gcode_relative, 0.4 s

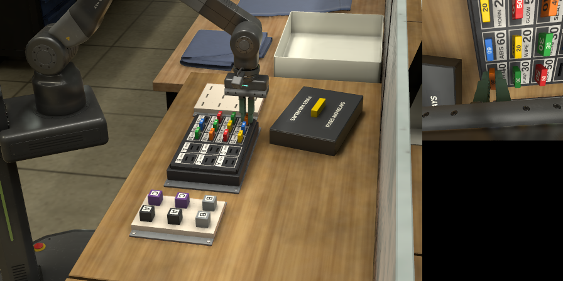R 519 -331 66, -1 0 -100, -85 52 0, 8. Base. Camera -73 -1904 963, 26 83 -50, 95 -32 -4

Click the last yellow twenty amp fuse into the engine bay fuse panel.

G91 G1 X0.2 Y0.5 Z7.3 A0.0 B0.0 C0.0 S21.7
